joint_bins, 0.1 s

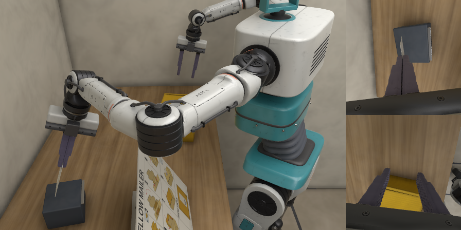R joints 100 45 -112 94 -83 64 -70, 525 -214 152, 13 14 -98, -88 -44 -18, 56. L joints 107 86 -108 104 71 -79 -24, 449 550 203, 26 27 -93, -64 -67 -38, 0. Torso joints 400. Base. Camera -228 943 804, 49 -68 -54, -82 -57 -3

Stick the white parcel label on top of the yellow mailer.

128 128 128 128 128 128 128 112 128 128 128 128 128 128 128 0 128 128 128 128
